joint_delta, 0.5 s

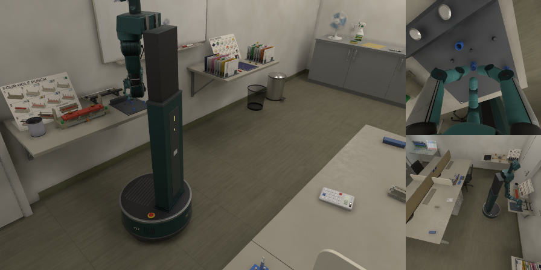R joints 57 17 93 37 -92 118, 361 -316 52, 0 0 -100, -98 -20 0, 19, tips 0 -18 153, 15 9 152, -16 9 152. Torso joints 675. Base. Camera -908 1329 950, 32 -79 -52, -92 -39 2

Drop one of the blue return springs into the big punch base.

R500497481500518487500t500501500i500500500m499500499 B500500500
